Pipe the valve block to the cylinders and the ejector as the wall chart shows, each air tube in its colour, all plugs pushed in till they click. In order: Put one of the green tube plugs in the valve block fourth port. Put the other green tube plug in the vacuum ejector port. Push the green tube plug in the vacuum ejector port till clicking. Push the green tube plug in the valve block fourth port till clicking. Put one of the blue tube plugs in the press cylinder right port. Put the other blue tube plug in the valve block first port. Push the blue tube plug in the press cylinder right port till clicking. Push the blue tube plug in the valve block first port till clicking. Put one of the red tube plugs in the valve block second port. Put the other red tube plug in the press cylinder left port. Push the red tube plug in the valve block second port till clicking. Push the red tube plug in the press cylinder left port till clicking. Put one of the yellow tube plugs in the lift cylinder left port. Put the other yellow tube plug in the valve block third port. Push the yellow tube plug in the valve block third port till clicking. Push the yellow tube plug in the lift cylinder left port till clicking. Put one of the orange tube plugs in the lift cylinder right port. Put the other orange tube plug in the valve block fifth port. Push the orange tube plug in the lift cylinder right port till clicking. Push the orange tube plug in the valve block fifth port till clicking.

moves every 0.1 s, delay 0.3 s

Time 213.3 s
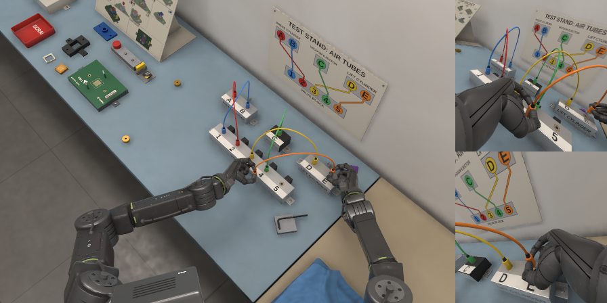C559 R578794406439550562573504568003t514528591i516549591m506538554r492536548l481534544e583740295 L520789401589546505505500400003t514472590i516451591m505462554r491465549l482466544e413767347

R498502497
R498502497497500500500
R498503497
R498504498
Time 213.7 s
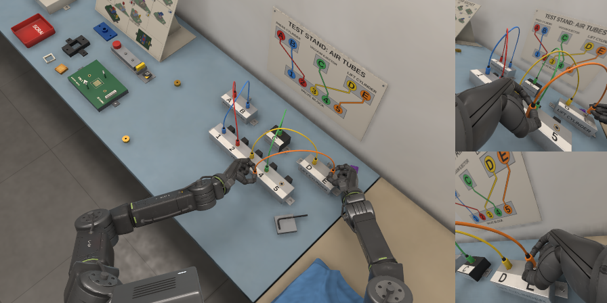C559 R578794406440551561573505568003t514527591i515549591m506538554r492536549l481534544e583740295 L520789401589546505505500400003t516472590i515450591m505462554r491465549l482466544e413767347

R499503498497500497500
R498502498492499493500e498499502
R498500498487499488500t501505498e499499502
R498500498484498485500t501506498i501495498r500500499
